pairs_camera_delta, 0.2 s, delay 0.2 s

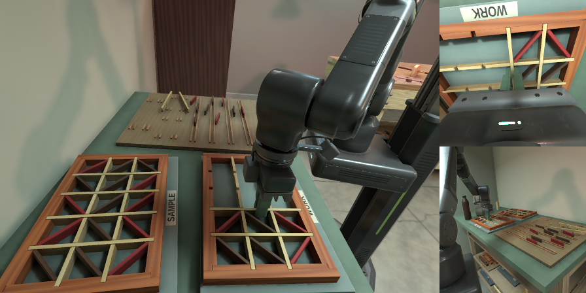R 80 120 454, -8 84 53, 6 53 -84, 5. Camera 368, 8 -84 -53

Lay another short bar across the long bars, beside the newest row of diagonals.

position x=+0 y=+1 z=+0 grip=+11
